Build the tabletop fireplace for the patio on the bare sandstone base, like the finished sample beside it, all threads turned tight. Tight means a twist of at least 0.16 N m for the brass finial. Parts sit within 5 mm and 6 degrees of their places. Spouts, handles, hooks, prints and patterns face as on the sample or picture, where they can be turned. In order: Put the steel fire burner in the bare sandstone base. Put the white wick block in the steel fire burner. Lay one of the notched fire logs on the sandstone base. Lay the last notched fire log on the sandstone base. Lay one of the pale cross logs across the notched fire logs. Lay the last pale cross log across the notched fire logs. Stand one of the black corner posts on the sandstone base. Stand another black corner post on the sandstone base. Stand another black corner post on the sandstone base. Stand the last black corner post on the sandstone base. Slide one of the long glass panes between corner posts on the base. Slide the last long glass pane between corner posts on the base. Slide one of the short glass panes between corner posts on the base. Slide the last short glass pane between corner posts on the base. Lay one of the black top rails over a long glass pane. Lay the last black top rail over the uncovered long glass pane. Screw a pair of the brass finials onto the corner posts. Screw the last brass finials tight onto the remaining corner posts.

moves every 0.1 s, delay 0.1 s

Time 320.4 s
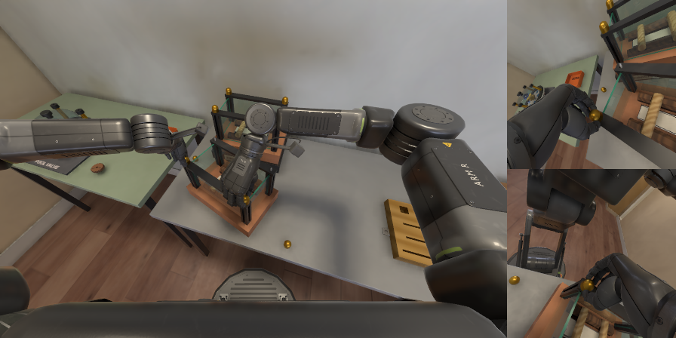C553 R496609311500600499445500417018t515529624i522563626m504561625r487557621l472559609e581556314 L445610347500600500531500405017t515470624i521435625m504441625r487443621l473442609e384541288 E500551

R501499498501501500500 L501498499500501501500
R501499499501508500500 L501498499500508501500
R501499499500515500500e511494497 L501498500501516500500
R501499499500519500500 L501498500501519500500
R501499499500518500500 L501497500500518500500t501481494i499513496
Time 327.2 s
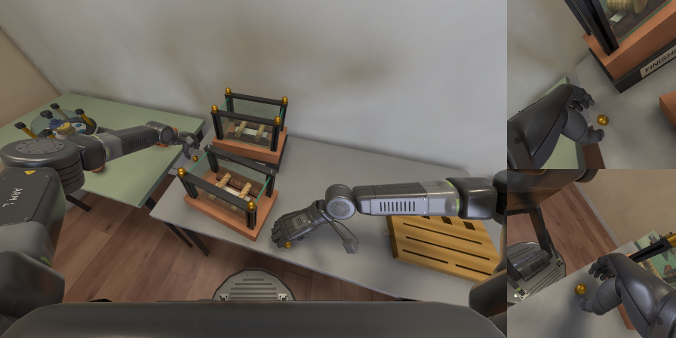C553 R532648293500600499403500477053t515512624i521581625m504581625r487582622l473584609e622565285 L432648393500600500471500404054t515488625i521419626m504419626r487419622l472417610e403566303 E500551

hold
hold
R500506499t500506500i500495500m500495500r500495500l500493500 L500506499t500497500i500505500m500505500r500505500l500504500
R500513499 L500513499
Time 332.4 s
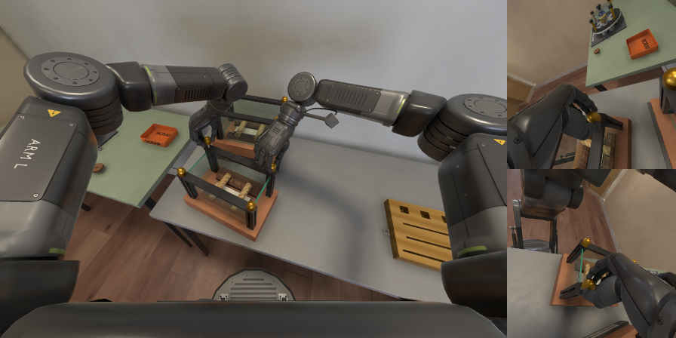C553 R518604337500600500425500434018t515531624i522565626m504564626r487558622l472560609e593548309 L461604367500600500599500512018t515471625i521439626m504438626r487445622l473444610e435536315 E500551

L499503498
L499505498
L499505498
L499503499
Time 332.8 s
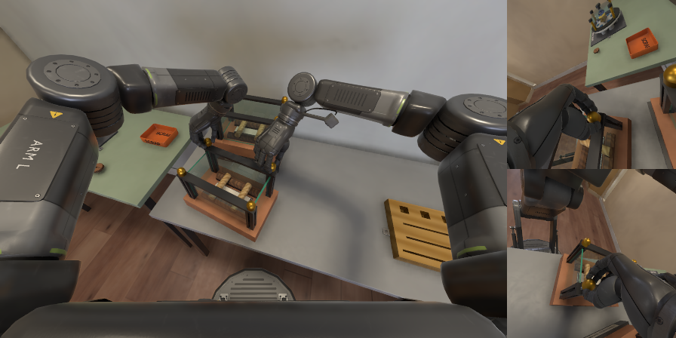C553 R518604337500600500425500434018t515531624i522565626m504564626r487558622l472560609e593549309 L461606367500600500599500512018t515472625i521439626m504438626r487445622l473444610e434537315 E500551

L499502499
L500502499
L500498499
hold
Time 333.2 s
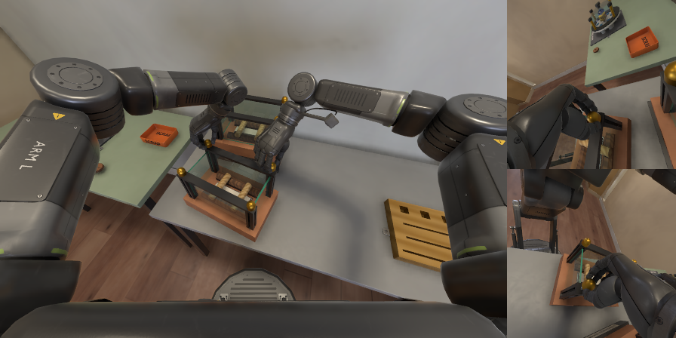C553 R518604337500600500425500434018t515531624i522565626m504564626r487558622l472560609e593549309 L461608367500600500599500512018t515472625i521439626m504439626r487445622l473444610e434538316 E500551

hold
hold
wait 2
L499494499
L499491499
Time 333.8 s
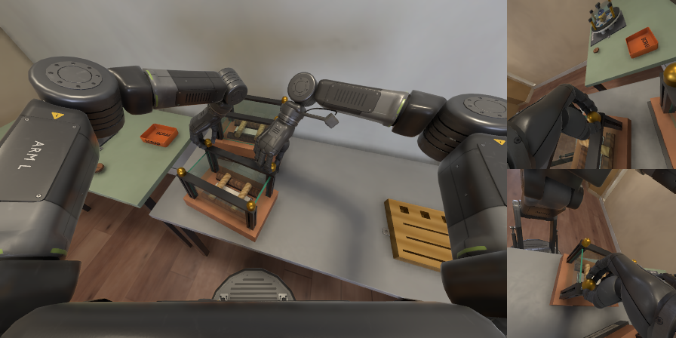C553 R518604337500600500425500434018t515531624i522565626m504564626r487558622l472560609e593549309 L461607367500600500599500512018t515472625i521439626m504439626r487445622l473444610e434538315 E500551

Rt502513496i499491497 L500492499
L500496498
hold
hold
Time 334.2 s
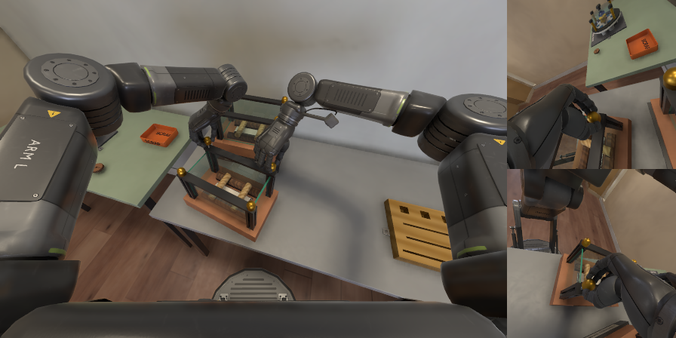C553 R518604337500600500425500434018t516531624i521565625m504564625r487558622l472560609e593549309 L461605367500600500599500512018t515472625i521439626m504439626r487445622l473444610e434537315 E500551

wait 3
L499499499
L498499498
hold
hold
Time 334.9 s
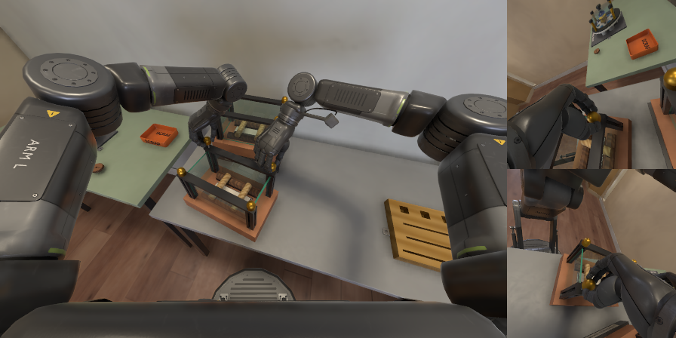C553 R518604337500600500425500434018t516531624i521565625m504563625r487558622l472560609e593549309 L461605367500600500599500512018t515472625i521439626m504439626r487445622l473444610e434537315 E500551

hold
L501499500
L502501500
L502503499
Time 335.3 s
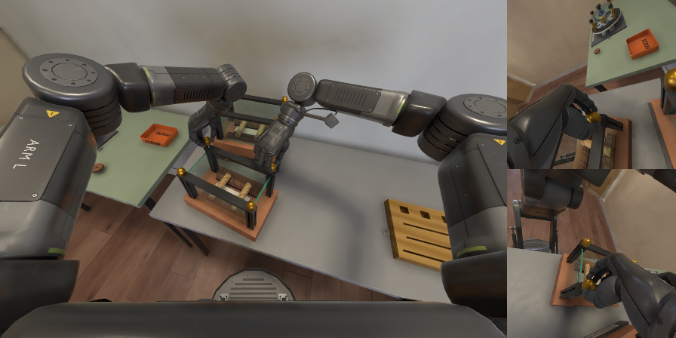C553 R518604337500600500425500434018t516531624i521565625m504563625r487558622l472560609e594549309 L461605367500600500599500512018t515472625i521439626m504439626r487445622l473444610e434537315 E500551

L500503499
L499503499
L499502499
L500502499
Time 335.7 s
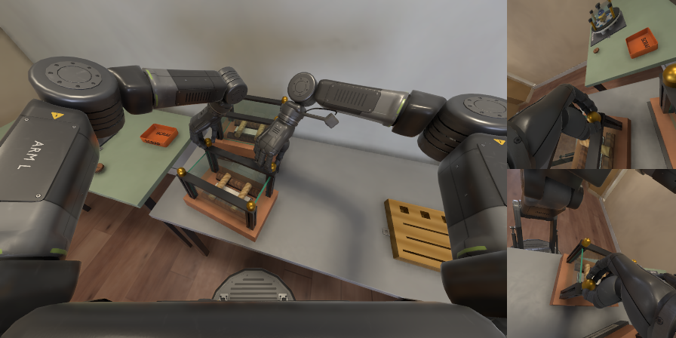C553 R518604337500600500425500434018t516531624i521565625m504563625r487558622l472560609e593549309 L461607367500600500599500512018t515472625i521439626m504439626r487445622l473444610e434538315 E500551

L500502499
L500502498
L500501499
Rt500513496 L500501499
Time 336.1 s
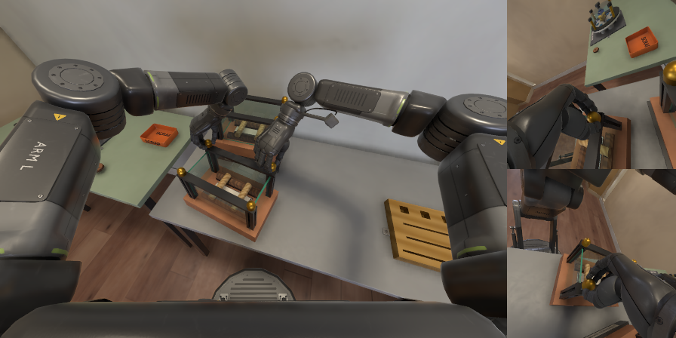C553 R518604337500600500425500434018t516531624i521565625m504563625r487558622l472560609e593549309 L461608367500600500599500512018t515472625i521439626m504439626r487445622l473444610e434539316 E500551

L500502499t501486496i499513495
L500502498
L500502499
L500502499
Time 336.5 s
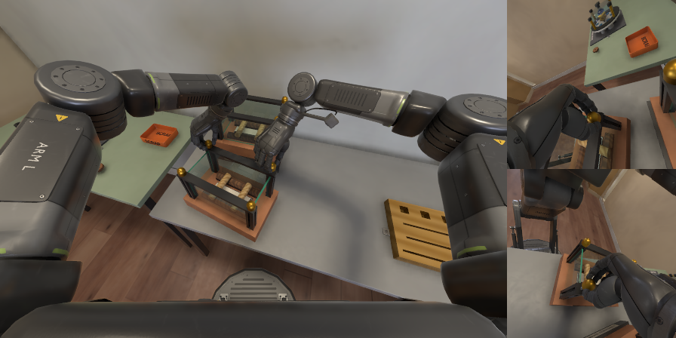C553 R518604337500600500425500434018t516531624i521565625m504563625r487558622l472560609e594549309 L461609367500600500599500512018t515472625i521440626m504439625r487445622l473444610e435539316 E500551

L500498499
hold
L500499499
hold
hold
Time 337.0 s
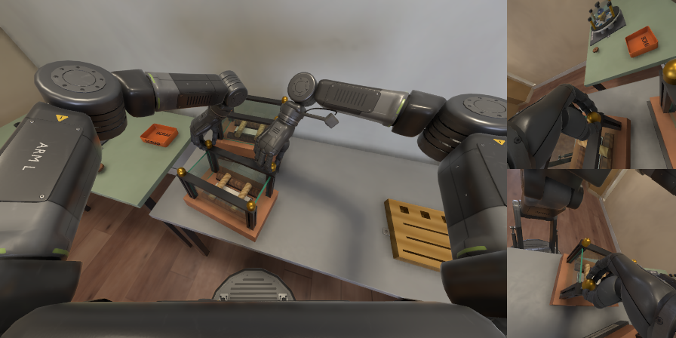C553 R518604337500600500425500434018t516531624i521565625m504563625r487558622l472560609e593549309 L461609367500600500599500512018t515472625i521440626m504439625r487445622l473444610e435539316 E500551

hold
R500499499
R501501500
R501503500
R501504499
R500503499
